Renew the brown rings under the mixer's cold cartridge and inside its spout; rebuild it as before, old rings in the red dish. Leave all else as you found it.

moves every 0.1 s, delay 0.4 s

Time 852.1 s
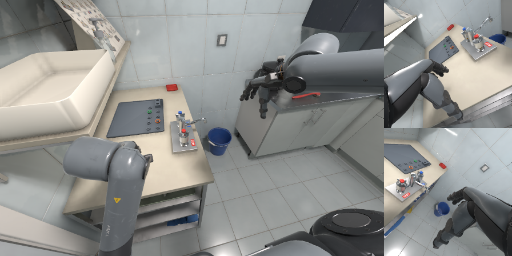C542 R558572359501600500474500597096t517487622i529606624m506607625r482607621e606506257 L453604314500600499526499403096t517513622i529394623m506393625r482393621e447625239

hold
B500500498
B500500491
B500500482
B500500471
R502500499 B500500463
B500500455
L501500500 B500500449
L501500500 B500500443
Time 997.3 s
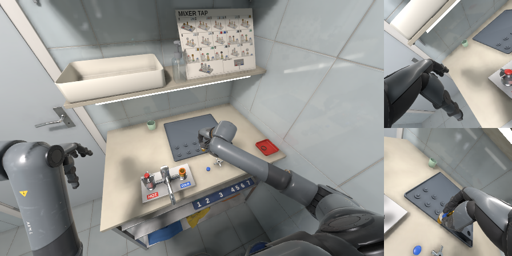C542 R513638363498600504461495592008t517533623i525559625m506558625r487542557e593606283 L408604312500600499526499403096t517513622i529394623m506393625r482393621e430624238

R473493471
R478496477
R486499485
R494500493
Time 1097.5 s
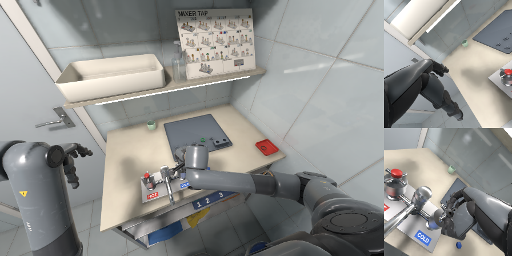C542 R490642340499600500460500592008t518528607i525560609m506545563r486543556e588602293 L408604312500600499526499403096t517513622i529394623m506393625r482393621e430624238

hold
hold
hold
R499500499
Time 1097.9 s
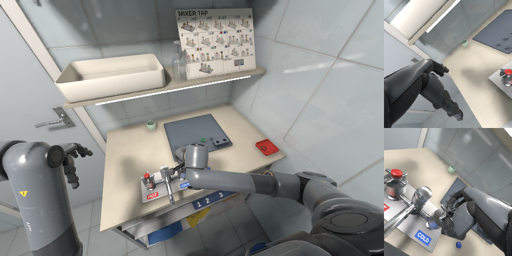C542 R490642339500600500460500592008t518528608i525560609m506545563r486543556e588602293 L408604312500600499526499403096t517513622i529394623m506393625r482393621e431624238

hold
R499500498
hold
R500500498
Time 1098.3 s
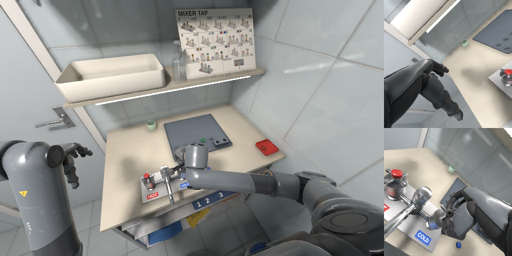C542 R490642339500600500460500592008t518528608i525560609m506545563r486543556e588602293 L408604312500600499526499403096t517513622i529394623m506393625r482393621e430624238

R501500498
R501501499
hold
R500501500
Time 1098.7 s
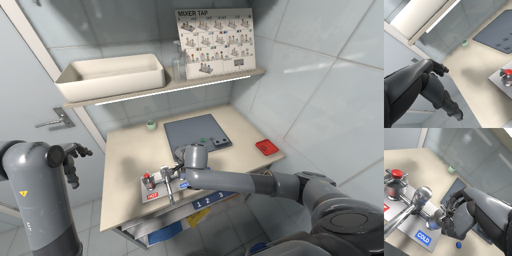C542 R490642339500600500460500592008t517528608i525560609m506545563r486543556e588602293 L408604312500600499526499403096t517513622i529394623m506393625r482393621e430624238

hold
R499501499
hold
R499502498
hold
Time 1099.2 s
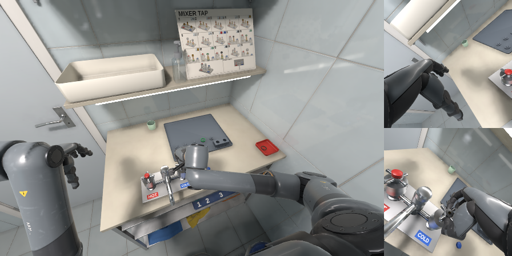C542 R490642339500600500460500592008t517528608i525560609m506545563r486543556e588602293 L408604312500600499526499403096t517513622i529394623m506393625r482393621e430624238

R500502498
R500503499
hold
R500503499
hold
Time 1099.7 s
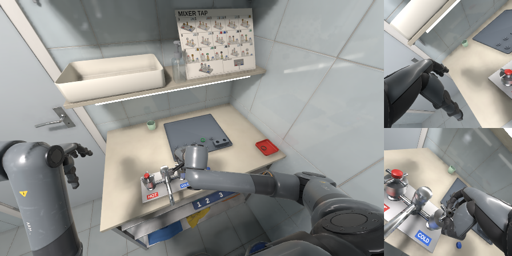C542 R490642339500600500460500592008t517528608i525560609m506545563r486543556e587602293 L408604312500600499526499403096t517513622i529394623m506393625r482393621e430624238

hold
R500500500
R500498501
R500498502
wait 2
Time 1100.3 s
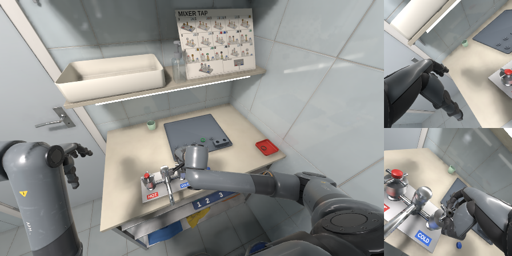C542 R490642339499600500460500592008t517528607i525560609m506545563r486543556e587602293 L408604312500600499526499403096t517513622i529394623m506393625r482393621e430624238

R500500501
hold
R499500499
hold
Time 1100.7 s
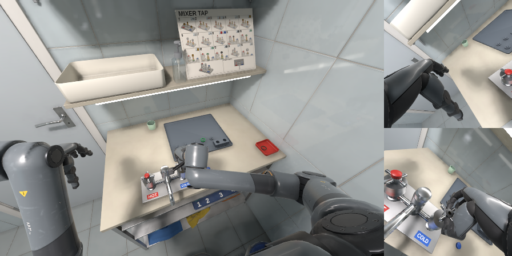C542 R490641340500600500460500592008t518528608i525560609m506545563r486543556e587602294 L408604312500600499526499403096t517513622i529394623m506393625r482393621e430624238

R500501498
R501501499
R502500500
hold
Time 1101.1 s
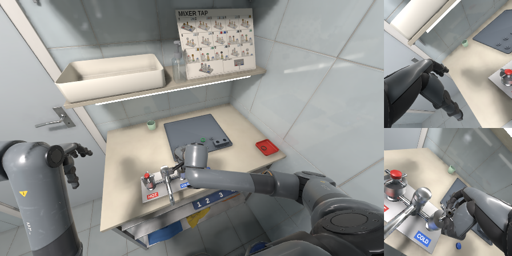C542 R490642340500600500460500592008t518528608i525560609m506545563r486543556e587602294 L408604312500600499526499403096t517513622i529394623m506393625r482393621e430624238

R501500501
R500500501
R499500501
R498500500
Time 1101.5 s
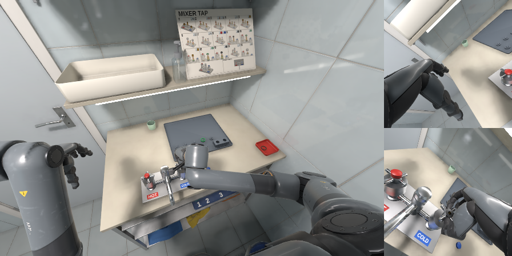C542 R490642340500600500460500592008t518528608i525560609m506545563r486543556e588602293 L408604312500600499526499403096t517513622i529394623m506393625r482393621e431624238

hold
R499500499
R500501498
R500501499
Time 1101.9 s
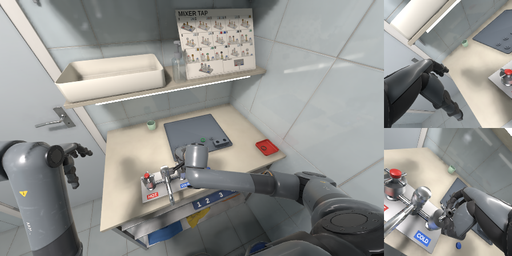C542 R490642340500600500460500592008t518528608i525560609m506545563r486543556e587602294 L408604312500600499526499403096t517513622i529394623m506393625r482393621e430624238

R500501500
R500501500
hold
hold
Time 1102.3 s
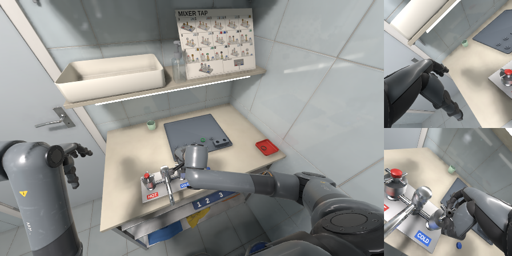C542 R490642340500600500460500592008t518528608i525560609m506545563r486543556e587602293 L408604312500600499526499403096t517513622i529394623m506393625r482393621e430624238

R500500500
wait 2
R500500500
R500501500
hold
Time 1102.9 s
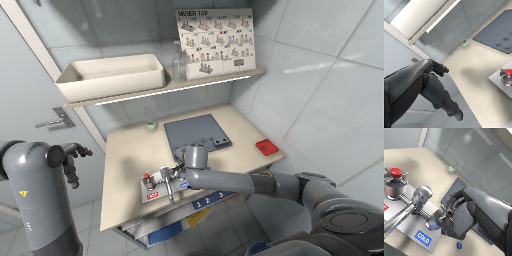C542 R490643340500600500460500592008t518528608i525560609m506545563r486543556e587602293 L408604312500600499526499403096t517513622i529394623m506393625r482393621e430624238

R500502500
R500503500
R500505500
R500505500
R500505499500498500500
R500503500500489500500e508490504
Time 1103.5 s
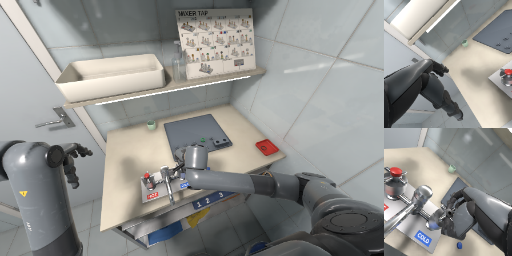C542 R490644340500600500460500592008t518528608i525560609m506545563r486543556e587602293 L408604312500600499526499403096t517513622i529394623m506393625r482393621e430624238

R499501500500479500500
R499500500500475500500
R500500500500476500500
R500500500500485500500
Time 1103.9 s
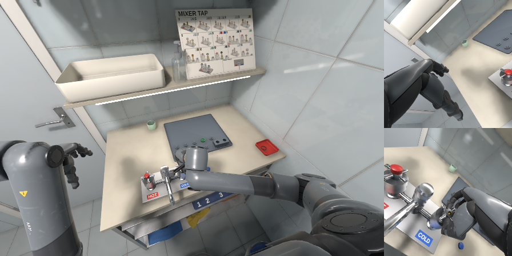C542 R490646340500600500457500590008t518528608i525560609m506545563r486543556e589601293 L408604312500600499526499403096t517513622i529394623m506393625r482393621e430624238

R500501500
hold
hold
hold
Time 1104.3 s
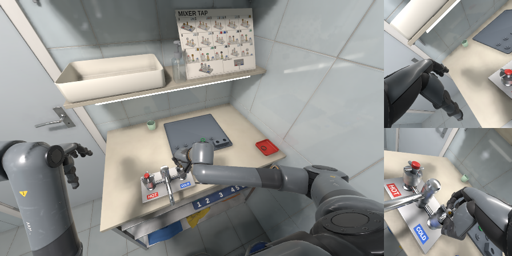C542 R490646340500600500429500570008t518528608i525560609m506545563r486543556e593594296 L408604312500600499526499403096t517513622i529394623m506393625r482393621e430624238

R500500500t501504499i499493497
Rt499500500i500499500
Rt500499500i500501500
Rt500498500i500502500
Rt501498499i500502499
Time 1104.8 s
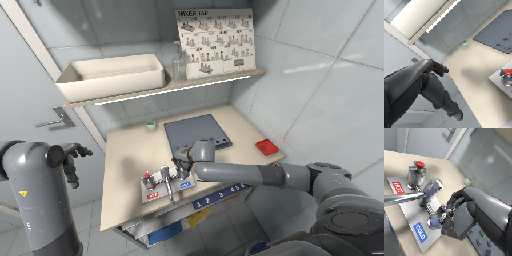C542 R490646340500600500428500569008t518528608i525560609m506545563r486543556e594594296 L408604312500600499526499403096t517513622i529394623m506393625r482393621e430624238

Rt500497500i500502499
Rt500492499i501510499m500499504r500498504
Rt500493500m500498507r500499505
Rt500497500m500498507r500499505
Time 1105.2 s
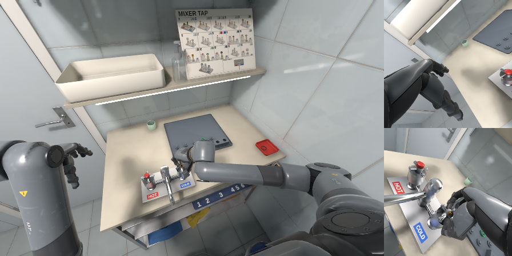C542 R490646340500600500428500569011t517526608i525562610m506545563r486543556e594594296 L408604312500600499526499403096t517513622i529394623m506393625r482393621e430624238

Rm500500506r500499505
R500495500m500501505r500499505
R500487500r500499504
R504482501
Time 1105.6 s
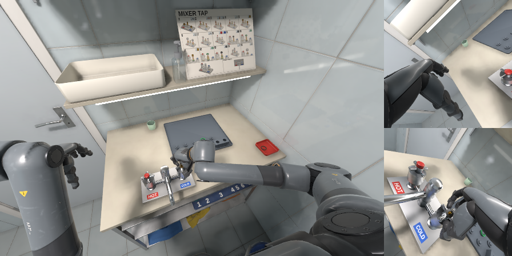C542 R490647340500600500428500569022t517519608i526571609m506543569r487542560e594594296 L408604312500600499526499403096t517513622i529394623m506393625r482393621e430624238

R512482503
R523487507500502500500r500500501
R535492512500504500500e525477490
R542499515500505500500e528475486
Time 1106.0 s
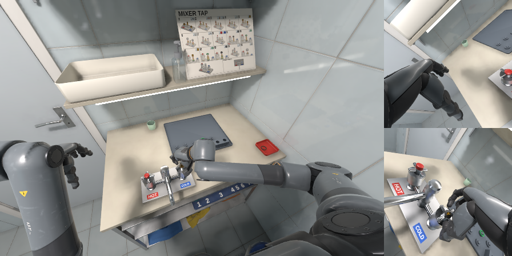C542 R490643340500600500428500569022t517519608i526573609m506544574r487541566e595592297 L408604312500600499526499403096t517513622i529394623m506393625r482393621e430624238

R545508516500506500500
R540520514500507500500
R533533512500507500500
R526540510500506500500
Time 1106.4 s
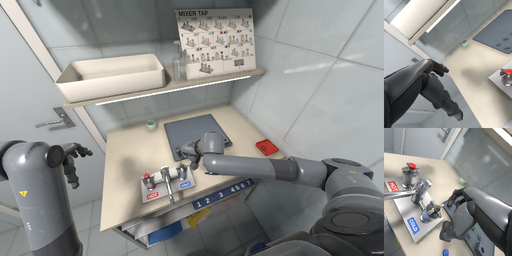C542 R502638344500600500431500572022t517519608i526573609m506544575r487540567e605583293 L408604312500600499526499403096t517513622i529394623m506393625r482393621e431624238

R520539508500506500500
R516534506500505500500
R512529504
R508520502500501500500
